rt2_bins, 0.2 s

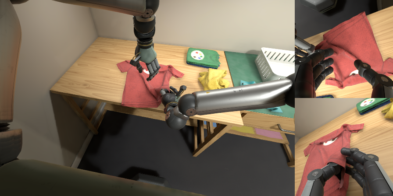R 580 -21 93, 91 13 -40, -4 -92 -39, 0, tips 0 -6 143, 23 3 144, 0 10 147, -23 4 144. L 593 102 191, 4 0 -100, 44 90 1, 44, tips 0 32 145, 23 -30 147, 0 -30 147, -23 -30 147. Base. Head 10 52. Camera 129 13 600, 60 11 -79, 17 -99 0

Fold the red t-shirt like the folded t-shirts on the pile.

0 127 123 127 147 139 116 255 128 128 128 128 128 128 128 128 128 128 128 128 123 143 123 133 120 105 165 128 128 128 128 128 128 128 128 128 128 128 128 128 128 128 128 128
